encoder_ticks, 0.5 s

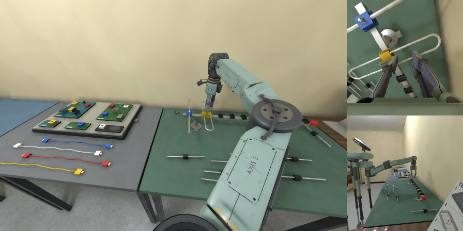R joints 35 111 -90 60 -71 100 -48, 852 -39 128, 0 1 -100, 96 -27 0, 35. Torso joints 606. Base. Camera 240 21 499, 77 19 -61, 24 -97 0
2451,3307,1021,2732,1235,3185,1504,35,606,0,0,2048

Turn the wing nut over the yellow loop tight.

2534,3311,1052,2843,1241,3176,1429,34,606,0,0,2048
